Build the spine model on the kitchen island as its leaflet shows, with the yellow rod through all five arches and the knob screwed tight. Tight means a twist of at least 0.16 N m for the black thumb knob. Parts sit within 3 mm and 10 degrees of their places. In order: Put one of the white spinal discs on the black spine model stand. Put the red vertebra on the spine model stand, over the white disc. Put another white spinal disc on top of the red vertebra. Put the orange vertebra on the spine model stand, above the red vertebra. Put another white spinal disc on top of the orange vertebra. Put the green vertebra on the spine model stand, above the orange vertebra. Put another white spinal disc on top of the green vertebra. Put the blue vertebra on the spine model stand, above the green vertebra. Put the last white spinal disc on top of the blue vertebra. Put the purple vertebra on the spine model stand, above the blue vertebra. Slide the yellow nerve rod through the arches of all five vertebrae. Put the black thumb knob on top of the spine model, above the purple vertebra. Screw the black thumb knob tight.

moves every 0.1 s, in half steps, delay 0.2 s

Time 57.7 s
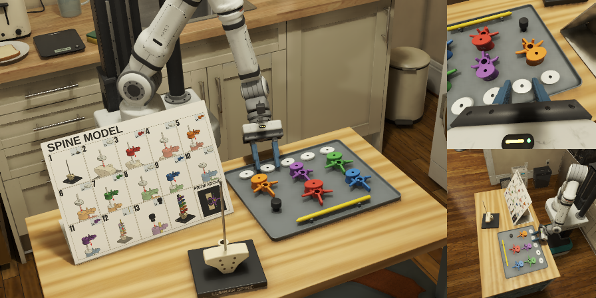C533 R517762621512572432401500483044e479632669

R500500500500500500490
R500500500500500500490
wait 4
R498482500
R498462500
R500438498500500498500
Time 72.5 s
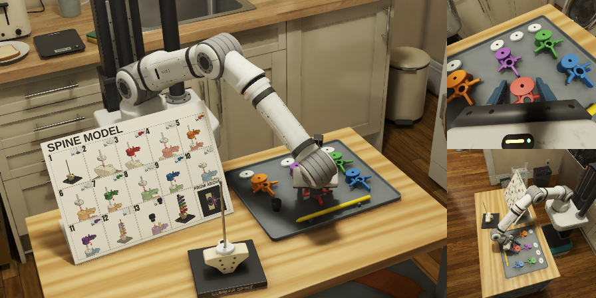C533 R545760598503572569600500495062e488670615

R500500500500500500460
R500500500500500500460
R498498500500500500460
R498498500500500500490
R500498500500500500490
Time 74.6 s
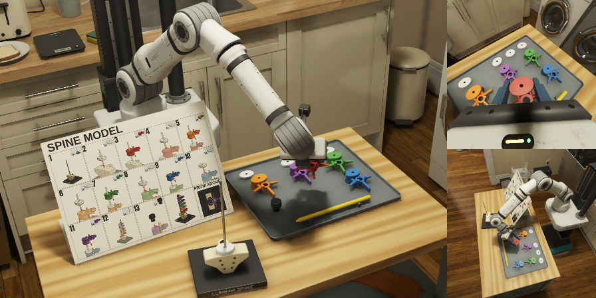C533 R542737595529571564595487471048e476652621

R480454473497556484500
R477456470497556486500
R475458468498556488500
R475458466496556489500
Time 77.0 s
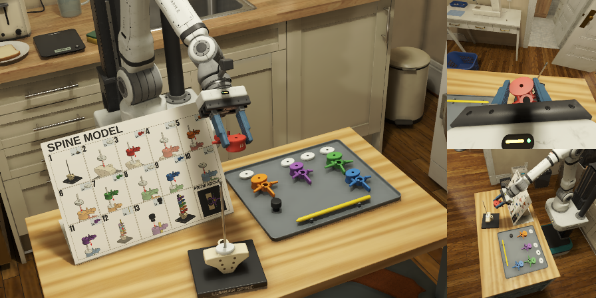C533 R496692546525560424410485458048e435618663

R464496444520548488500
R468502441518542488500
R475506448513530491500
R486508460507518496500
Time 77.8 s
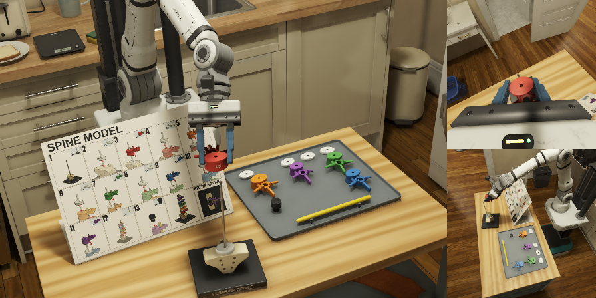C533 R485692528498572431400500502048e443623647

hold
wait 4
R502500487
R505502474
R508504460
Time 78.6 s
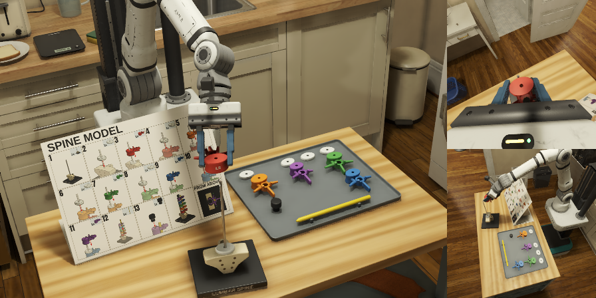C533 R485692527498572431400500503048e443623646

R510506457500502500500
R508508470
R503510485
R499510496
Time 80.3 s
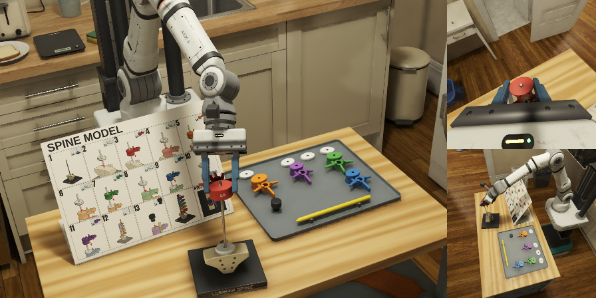C533 R487706518497572431400500504048e448628636

R500598500
R498596502
R498590500
R498572500
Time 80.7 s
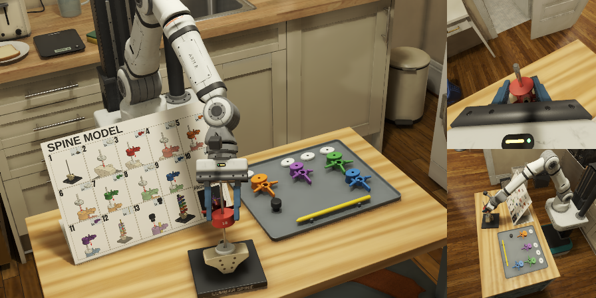C533 R487725518497572431400500504048e451633630

R500550500
R498530500
R500518500
hold
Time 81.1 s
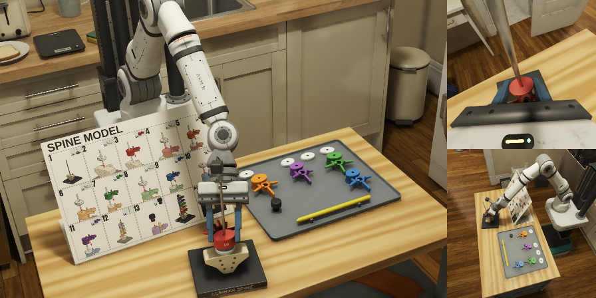C533 R487739518498572431400500504048e455638624

hold
hold
R500502500500500500514
R498502500500500500510
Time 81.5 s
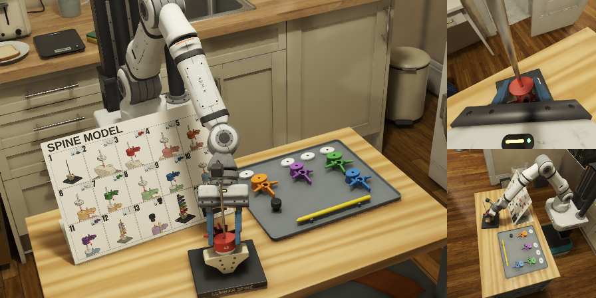C533 R487740518498572431400500504048e455639623

hold
R500500500
hold
hold
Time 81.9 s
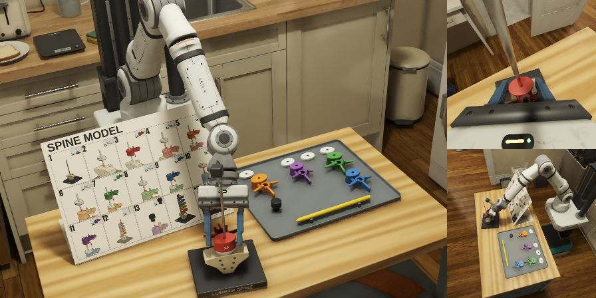C533 R487741518498572431400500504058e455639623

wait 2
R499486515
R500470529
R502450549
R502436561498500500506
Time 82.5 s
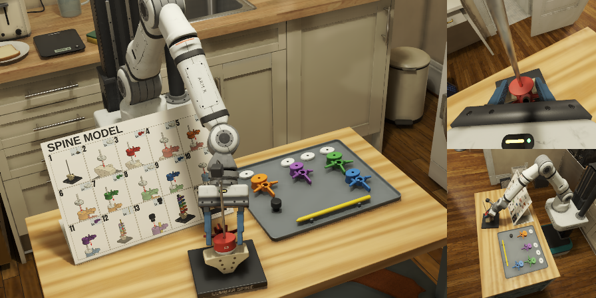C533 R487740519498572431400500504058e455638624

R506424568495498497500
R511416573495498495500
R521420583493496493500
R534428597493494493500
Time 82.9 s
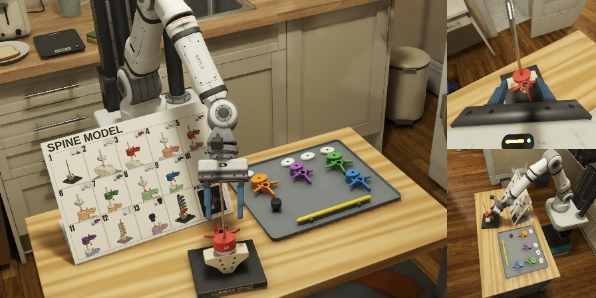C533 R487728530498571430400501503064e451629636

R545444609494492491500
R550458612496490491500
R554474615496488493500
R557482617499486494500
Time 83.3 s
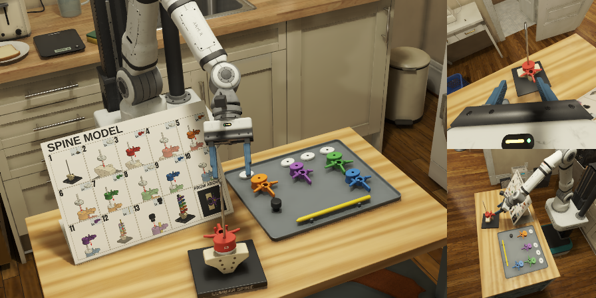C533 R494713549505567426400506499064e444621654

R561492618499484494500
R563500618501482494500
R564510615501480496500
R564516615504480497500
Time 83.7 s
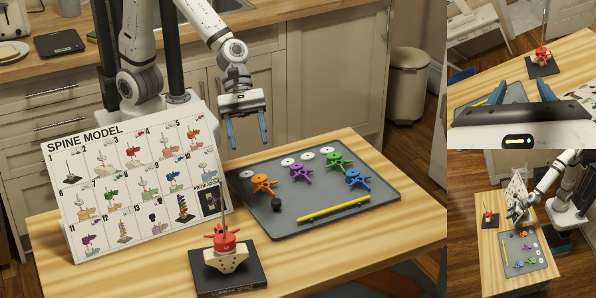C533 R505708573515565425401511490064e439618667

R564524615502480498500
R566530613502480500500
R566540611504480501500
R567546609505480503500
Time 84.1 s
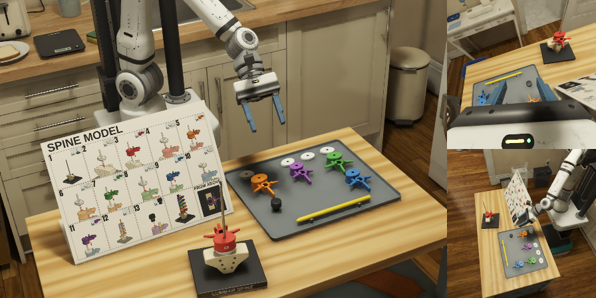C533 R518711596526565428404513477064e437617672

R564556605503480504500
R564564601501482506500
R562576591502486508500
R558586582502488510500
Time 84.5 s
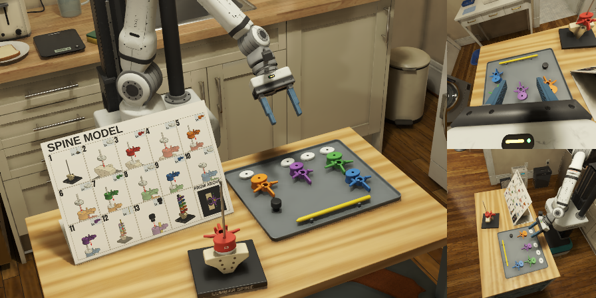C533 R532720618534566433407512465064e445618674

R548596564502492512500
R537596543500494512500
R523580522500498512500
R512558508502500510500
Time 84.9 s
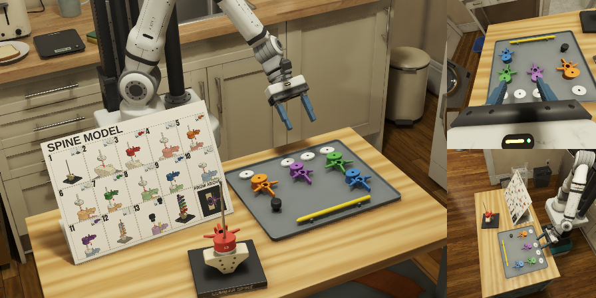C533 R543736634535569437410507457064e463624676

R502534500501500506500
R502520498
R500510500500500502500
hold
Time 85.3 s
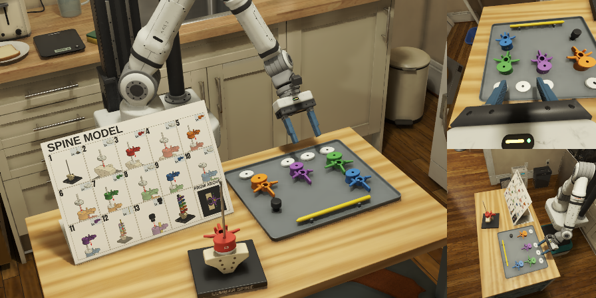C533 R546749637530572437410501457064e476630677

R500500500
hold
hold
hold
R501510494500502500491
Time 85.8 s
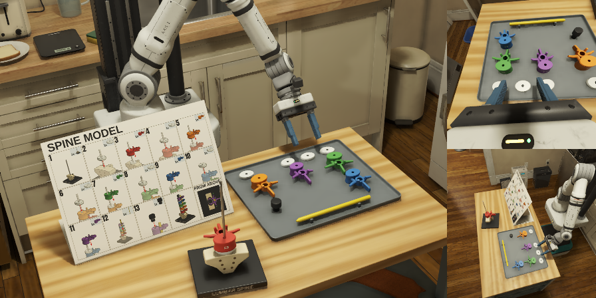C533 R547751637530572437410500457064e477631677

R504524489500504500500
R505534487500506500500
R506534489
R503532493
R502530498
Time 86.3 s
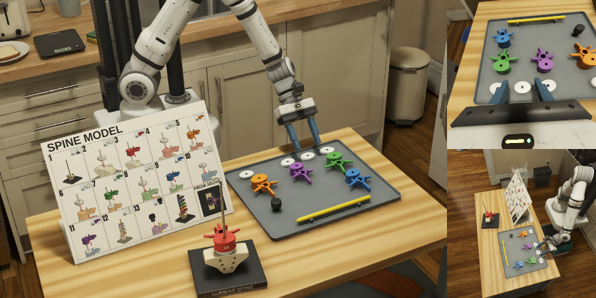C533 R547755635528572437409500459055e481633676

R500524500
R500516500
hold
hold
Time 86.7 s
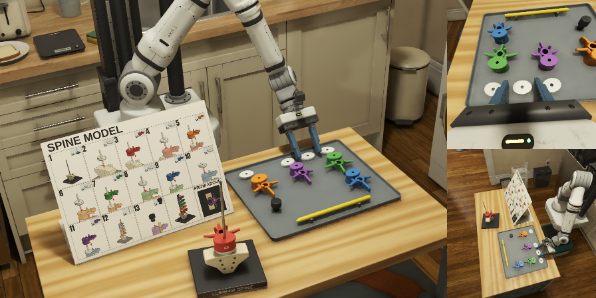C533 R548761634528572437409500460055e486637675

hold
R500500500500502500460
R500500500500502500460
R500500500500500500460
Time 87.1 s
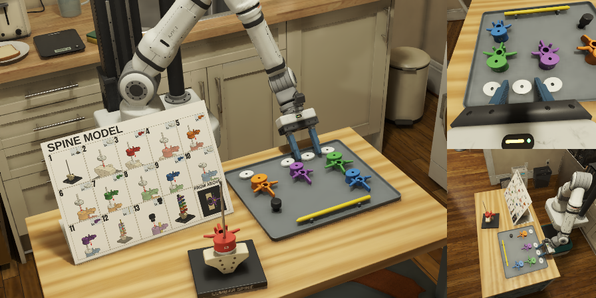C533 R548762634528572437408500460055e487637675

R500500500500500500460
R500500500500500500460
R500500500500500500490
R500500500500500500490
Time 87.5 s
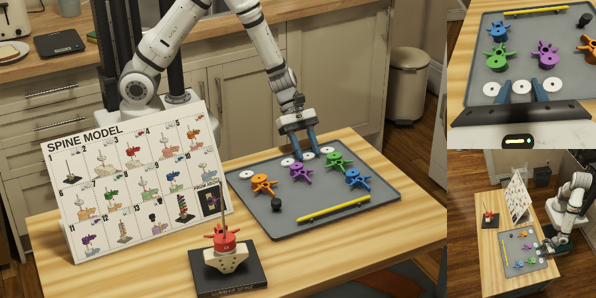C533 R548762634527572436408500460043e487638675

R500500500500500500490
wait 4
R498482500
R498462500
R498438498500500498500
R497426495499500496500
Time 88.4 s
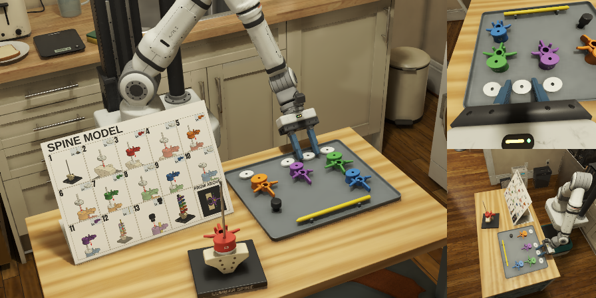C533 R548761634527572436408500460043e486637675

R488412482501502494500
R475404468501504494500
R461404449503506495500
R450412435504506499500
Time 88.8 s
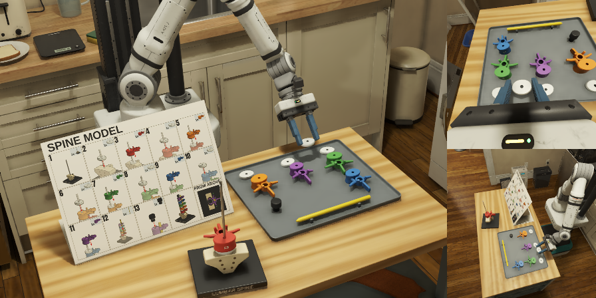C533 R547746633529571436408502460043e475629675

R442420424505508503500
R436426419505508503500
R436430415503508504500
R435434411503508504500
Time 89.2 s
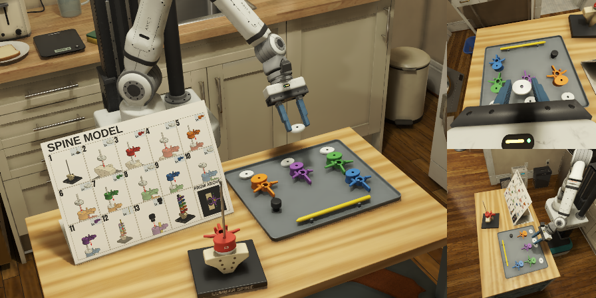C533 R537728621528573437407504464043e455621672

R434440409502510502500
R434442407504510501500
R436446407502510502500
R436448405500508500500
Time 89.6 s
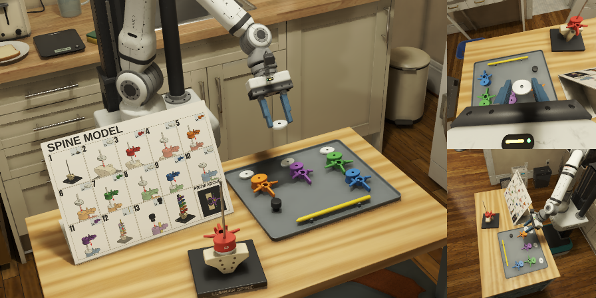C533 R523715603523575438405504470043e441618672

R437452401500508500500
R436452399500506500500
R438456396498506500500
R441460394496504501500
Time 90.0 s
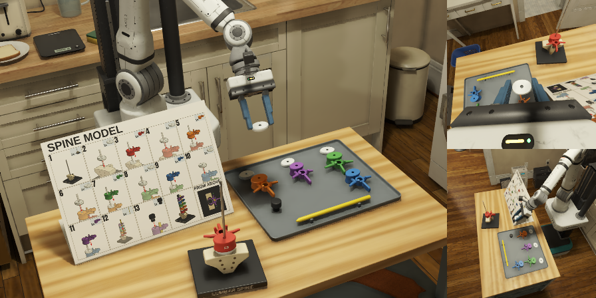C533 R510704584519576437403504475043e434617672

R443464391
R445468389495502503500
R448474386495500503500
R454480385493498504500
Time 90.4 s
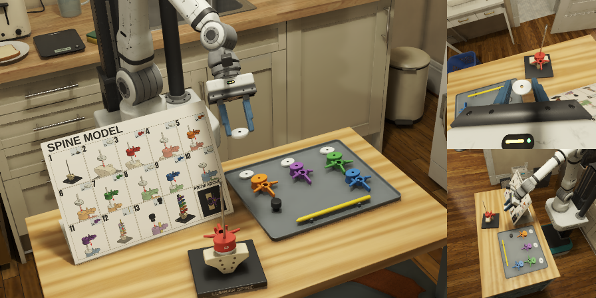C533 R497696563517575436403504478043e434617668

R464490385
R476500395494500501500
R489508418
R497510445
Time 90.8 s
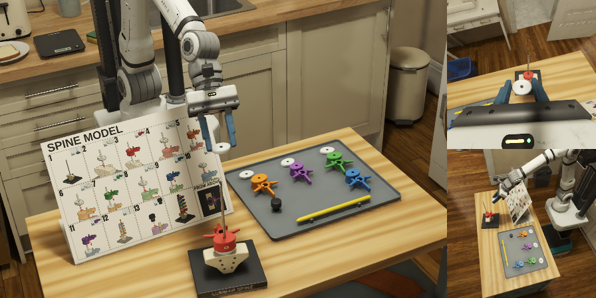C533 R487692540516573434403501477043e437619657

R502508469
R503506483
R502504491
R502502498
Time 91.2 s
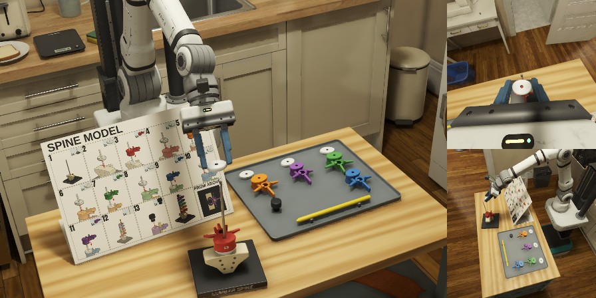C533 R485693527516572433403500478043e440622647

hold
hold
hold
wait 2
R502500489
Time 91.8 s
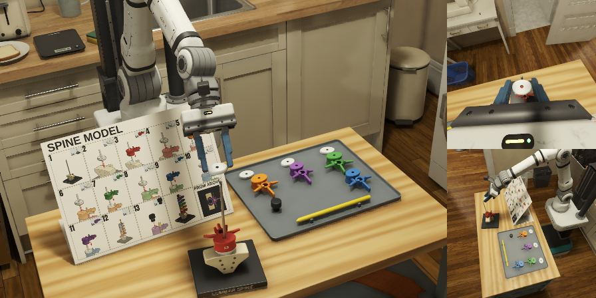C533 R486694526516572432403500478043e440623646

R505502476
R507504466
R507506466
R504508479
R502510489
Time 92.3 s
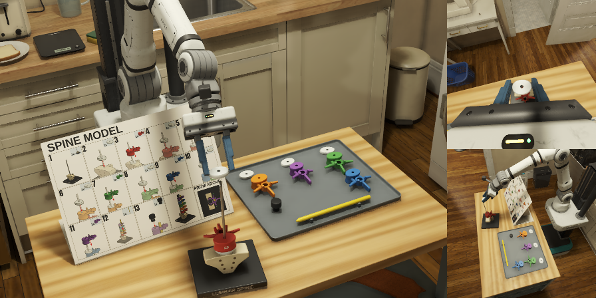C533 R487694522516572433403500478043e441624643

R502510498
R500510500
hold
hold
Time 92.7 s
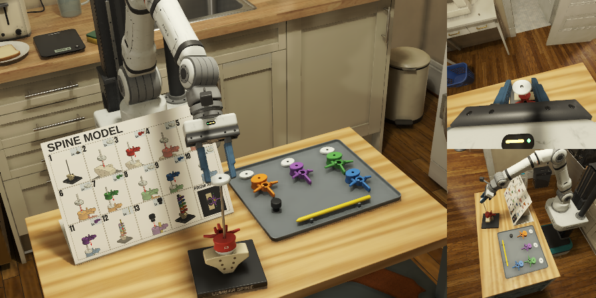C533 R487696519516572433403500478043e443626640

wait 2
R500500500
R500508500
R500520500
R500538500500502500500
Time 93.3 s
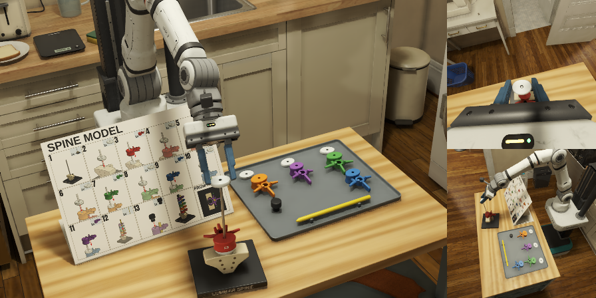C533 R487697519516572433403500478043e443626640

R500556500
R500576502
R500592500
R498600500
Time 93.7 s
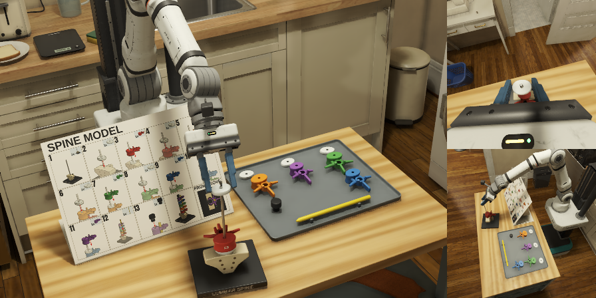C533 R487704519515572432402500478043e444627638

R498600500
R498586502
R500566502498500500500
R500546500
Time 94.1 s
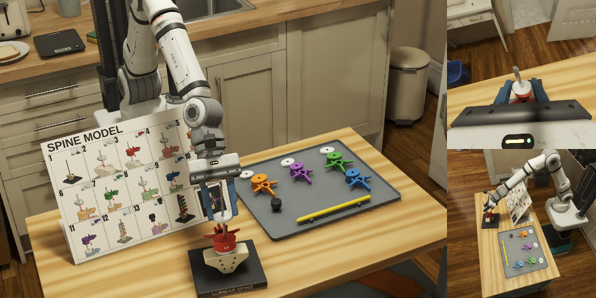C533 R487723519515572433402501478043e447631631

R500528500
R498514500
hold
hold
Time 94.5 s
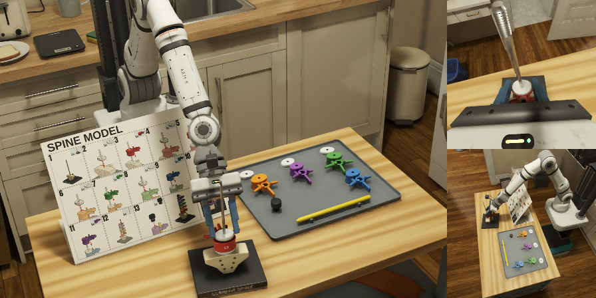C533 R487734519516572432402500478043e449634626

R500502500
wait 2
R500502500502500500514
R500502500502500500511
hold
